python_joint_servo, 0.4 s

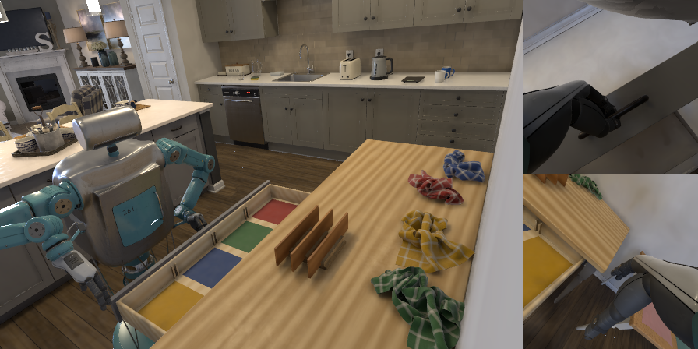R joints 6 94 14 134 -108 68 -131, 441 -350 984, 0 0 -100, 100 0 0, 96, tips 15 -12 123, 21 106 124, 4 106 125. L joints -10 59 -71 118 -111 -76 135, 268 202 771, 81 -28 -52, -54 0 -84, 0, tips 16 -41 123, 22 -52 125, 5 -47 122. Torso joints 233. Base. Camera 1265 -598 1616, -56 71 -43, 81 58 -11
right.servo_j([0.111, 1.648, 0.238, 2.334, -1.883, 1.180, -2.278])
right.gripper.move(0.096)
right.move_thumb(0.015, -0.012, 0.123)
right.move_index(0.021, 0.106, 0.124)
right.move_middle(0.004, 0.106, 0.125)
left.servo_j([-0.177, 1.031, -1.231, 2.053, -1.935, -1.333, 2.356])
left.gripper.move(0.000)
left.move_thumb(0.016, -0.041, 0.123)
left.move_index(0.022, -0.052, 0.125)
left.move_middle(0.005, -0.047, 0.122)
torso.move(0.233)
base.move(0.000, 0.000, 0.000)

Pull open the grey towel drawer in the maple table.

right.servo_j([0.116, 1.640, 0.237, 2.335, -1.885, 1.187, -2.282])
left.servo_j([-0.202, 1.033, -1.246, 2.058, -1.964, -1.357, 2.348])
left.move_thumb(0.019, -0.064, 0.113)
left.move_index(0.019, -0.035, 0.117)
left.move_middle(0.005, -0.045, 0.121)
